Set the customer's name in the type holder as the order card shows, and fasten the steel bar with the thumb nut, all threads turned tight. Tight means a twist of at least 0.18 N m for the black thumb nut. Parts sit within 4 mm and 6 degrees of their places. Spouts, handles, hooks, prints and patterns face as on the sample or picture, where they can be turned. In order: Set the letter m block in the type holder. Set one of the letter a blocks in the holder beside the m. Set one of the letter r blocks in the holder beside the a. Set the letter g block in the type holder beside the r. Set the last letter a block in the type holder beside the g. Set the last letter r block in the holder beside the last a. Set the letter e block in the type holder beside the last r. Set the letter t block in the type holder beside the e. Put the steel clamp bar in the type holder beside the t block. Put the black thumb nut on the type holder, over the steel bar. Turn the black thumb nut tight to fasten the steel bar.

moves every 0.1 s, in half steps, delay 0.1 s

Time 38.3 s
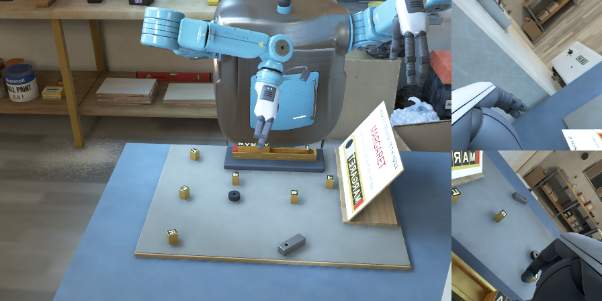C532 R516677551486599502475498403016t515524624i515569625m507543573e459612570 L586614514500600500492500600096t515512623i521394624m504394625e623600590

R421488398496544489500
R415496394496546489500e449520512
R414500392493548488500e462520508
R414500392491548488500e474520504
R414502392490546491500e487518499
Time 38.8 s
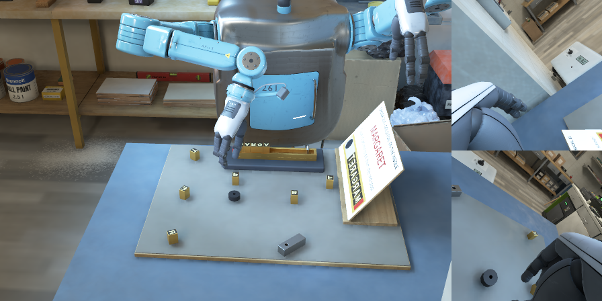C532 R495676523498600502437500423017t515524624i515569625m507544574e446618573 L586614514500600500492500600096t515512623i521394624m504394625e623600590

R417502393488546492500
R417504393488548492500
R417508393488546492500
R428516404487542494500
R440526418488536496500
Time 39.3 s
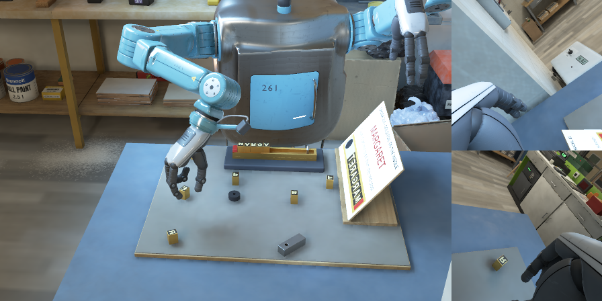C532 R473677495505600492411501455017t515524624i515569625m507544574e449625568 L586614513500600500492500600096t515512623i521394624m504394625e623600590

R458528443490524497500
R477522468494514500500
R493512488
hold
hold
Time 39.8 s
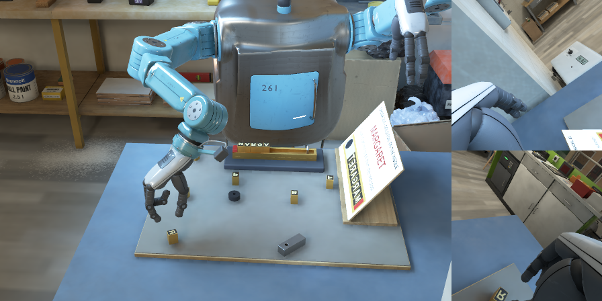C532 R467682486504599487406500467017t515524624i515569625m507544574e453629565 L586614514500600500492500600096t515512623i521394624m504394625e623600590

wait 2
R502500499
R502502499
R501506497499500498500
R502514495501502497500
R503524492e515506494
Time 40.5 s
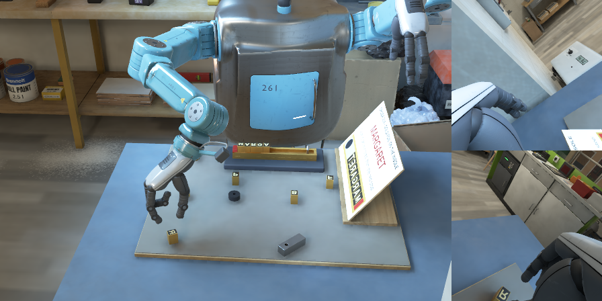C532 R467683486505599487405501467017t515524624i515569625m507544574e454630565 L586614514500600500492500600096t515512623i521394624m504394625e623600590

R507530491500502500500
R505530491
R503530492t500504500i500497500
R502522493t500505500i500496500
R502512495
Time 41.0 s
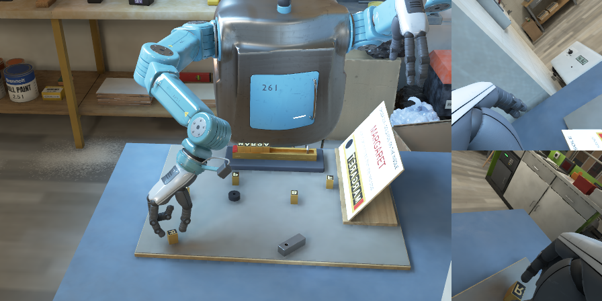C532 R468691483505599487405501468012t515528624i515567625m507544574e458634563 L586614513500600500492500600096t515512623i521394624m504394625e623600590

Rt500504500i500496500
R500502500t500504500i500496500
Rt500504500i500496500
Rt500504500i500496500
R500496500t501503499i501496499
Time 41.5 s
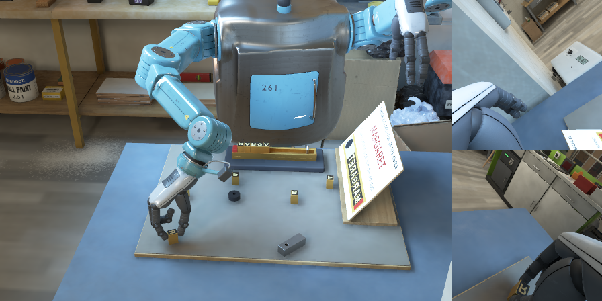C532 R468691483505599487405501468007t515531625i515563626m507544574e458634563 L586614514500600500492500600096t515512623i521394624m504394625e623600590

R500488500t501508497i501492497m500500497
R501472504500494500500t501512496i502488496
R510450513500478500500m500500497
R519438527500458500500t501512497m500500497
R531442540500432500500m500500497e419460545
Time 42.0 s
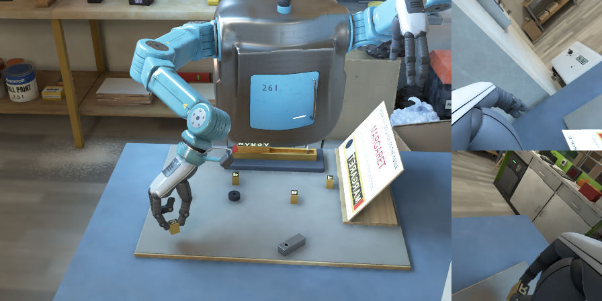C532 R472680487507599488415500448006t515532624i515562625m507544570e451629566 L586614514500600500492500600096t515512623i521394624m504394625e623600590

R539456551500412500500m500500497e411468552
R544476558501402497500m500500497e411486557
R548490561501398497500
R550498562502396499500m500500497
R549498560502396499500
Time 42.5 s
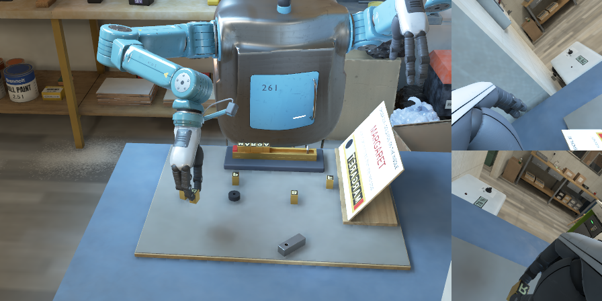C532 R483676502513599498480500402006t515532624i515562625m507544567e430627580 L586614514500600500492500600096t515512623i521394624m504394625e623600590

R549500560501396497500m500500497e460520531
R549500560501396497500
R551500559499396498500
R551500559501396497500m500501498
R551500559502396499500
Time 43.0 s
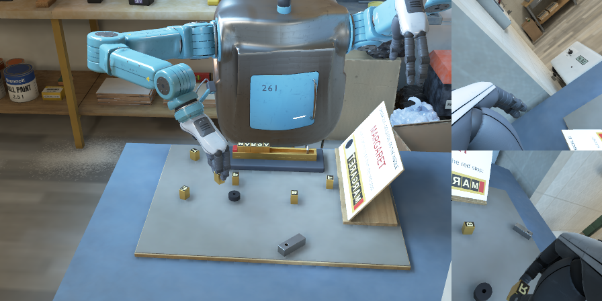C532 R497675520509599510574500433006t515532624i515562625m507545563e425633583 L586614514500600500492500600096t515512623i521394624m504394625e623600590

R552500561502394499500e534516465
R555500562502394499500e549512455
R555500562501396497500e558512451
R555502562502396499500e568512450
R552500561502396499500e579508450
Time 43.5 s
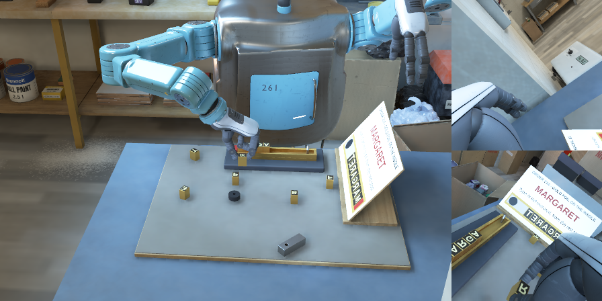C532 R509675535498599513599500514006t515532624i515562625m507545562e437636572 L586614514500600500492500600096t515512623i521394624m504394625e623600590

R553500563502396499500e585506454
R553500565500396500500e593504457
R551500564500396500500e596500465
R548500561500402500500e596496471
R543506554501414502500e583496482
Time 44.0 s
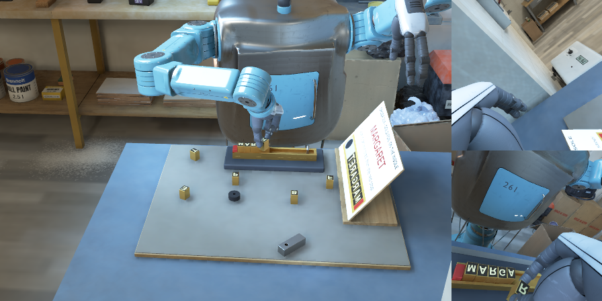C532 R522676552488599506546500589006t515532624i515562625m507545562e461637562 L586614513500600500492500600096t515512623i521394624m504394625e623600590

R533510541500434500500
R520508524500458500500
R510506513500480500500
R502504506
hold
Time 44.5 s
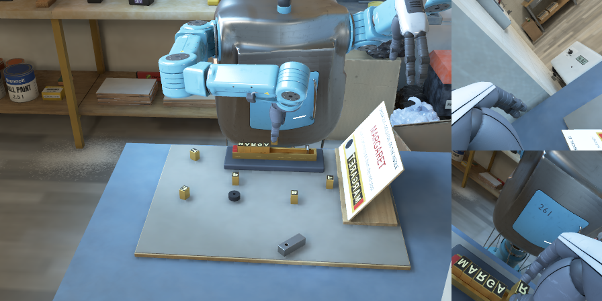C532 R527677558487599501513501599006t515532624i515562625m507545562e471637560 L586614514500600500492500600096t515512623i521394624m504394625e623600590

R500500500500500500500
hold
R500500500
R499504498
R497508499501498497500
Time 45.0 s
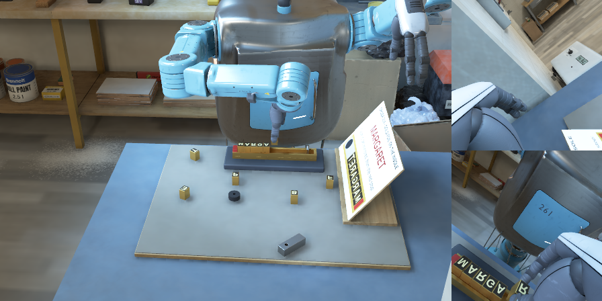C532 R527678558487599501512501599006t515532624i515562625m507545562e471637560 L586614514500600500492500600096t515512623i521394624m504394625e623600590

R497512499
R497518499500498496500
R500524500
R498524501
R496520501
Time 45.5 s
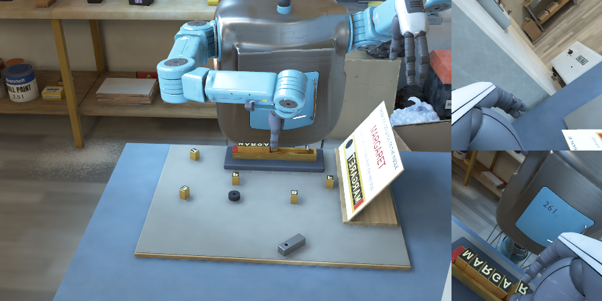C532 R527683558489599502511500599006t515532624i515562625m507545562e470641560 L586614514500600500492500600096t515512623i521394624m504394625e623600590

R496516500t501507498i501493498
R496510500t500501500i500499500
Rt500499500i500501500
Rt500498500i500501500
R500500500t500498500i500502500
Rt500498500i500502500
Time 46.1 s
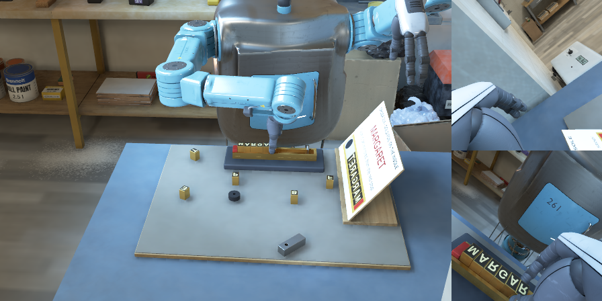C532 R526685558489599501511500599010t515530624i515565625m507545562e469642560 L586614514500600500492500600096t515512623i521394624m504394625e623600590

Rt500495500i500505500m500499503
Rt500495500i500504500m500498507
Rm499499508
Rm499499507
R497492499m499500505
R492480497
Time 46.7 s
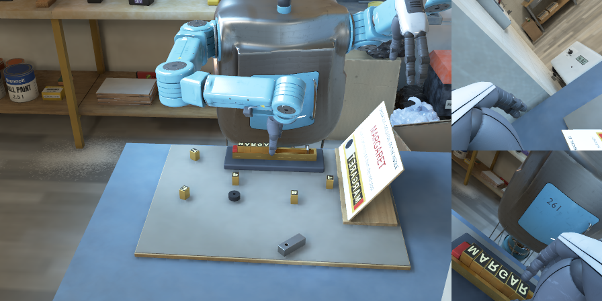C532 R526685558489599502511500599016t515525624i515569625m506543571e469642560 L586614514500600500492500600096t515512623i521394624m504394625e623600590

R474466484499506498500m500500502
R453458469500512494500m500500502e458478508
R422464449498518490500e433480516
R399476434497524486500e420492521
R387488426496526484500e421502524
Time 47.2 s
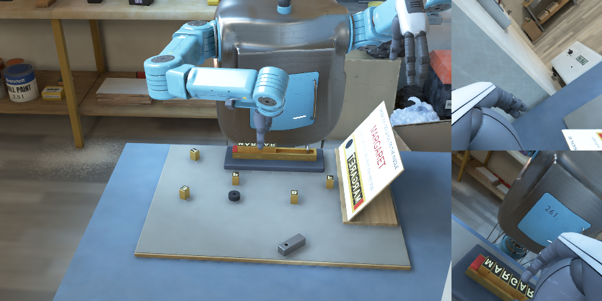C532 R513677549495600501521500598016t515525624i515569625m506543574e455638563 L586614514500600500492500600096t515512623i521394624m504394625e623600590

R382498424495528487500e429496528
R382502424495528487500e444490526
R385506425493528488500e459494521
R396516433494524490500
R416526445493520492500
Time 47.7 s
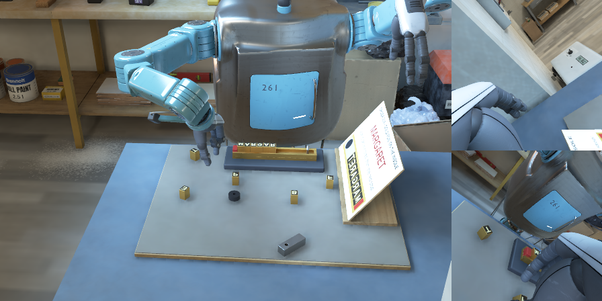C532 R483677529508600497545499589016t515525624i515569625m506543574e442638569 L586614514500600500492500600096t515512623i521394624m504394625e623600590

R445526464496514495500
R471520481497506497500
R490510491
hold
hold
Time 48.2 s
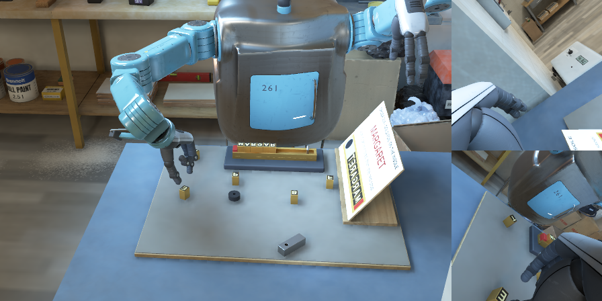C532 R472681522512599493552500585016t515525624i515569625m506543574e441640569 L586614514500600500492500600096t515512623i521394624m504394625e623600590

hold
hold
R500506500500502500500
R500512500
R500522500500502500500
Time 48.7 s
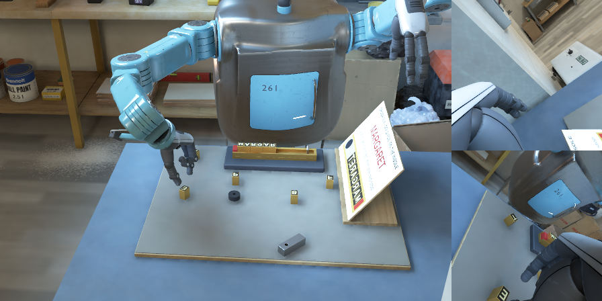C532 R472683522512599493553500585016t515525624i515569625m506543574e441641569 L586614514500600500492500600096t515512623i521394624m504394625e623600590

R500528500
R498534501500502500500
R499534503t500503500i500497500
R498526501t500505500i500495500
R498516501
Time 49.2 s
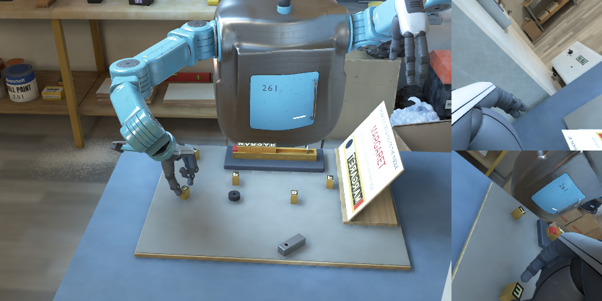C532 R472691522512599493554500584013t515527624i515567625m506543574e440645570 L586614514500600500492500600096t515512623i521394624m504394625e623600590

R500506500t500505500i500495500
Rt500504500i500495500
Rt500504500i500495500
Rt500500499i500498500
R500498500t500505498i500495498m500500499
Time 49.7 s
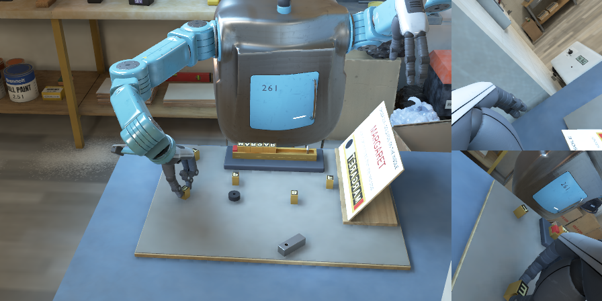C532 R472691522512599493554500584007t515530625i515563626m506543574e440645570 L586614514500600500492500600096t515512623i521394624m504394625e623600590

R500490500t501510497i502490497m500500497
R503478501500504500500t501514496i502487495e497484503
R514458508500516500500i502488496m500500497e483476511
R526442516500534500500m500500497e465476525
R545442527500560500500m500500497e441480542
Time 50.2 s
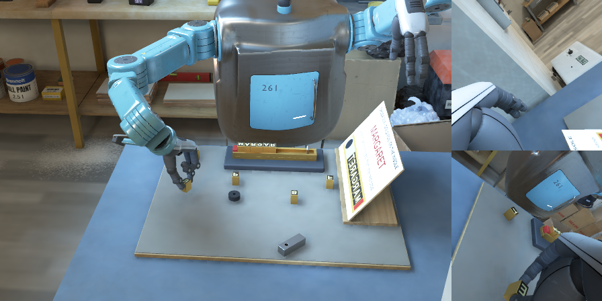C532 R476682524510599490568501573006t515531624i516561625m506543570e436641572 L586614513500600500492500600096t515512623i521394624m504394625e623600590

R562450538500580500500m500500497e430482558
R574468546500594500500m500500497
R578484545499600498500
R573496542499594498500m500500497e457484549
R567498538499584498500e475474534
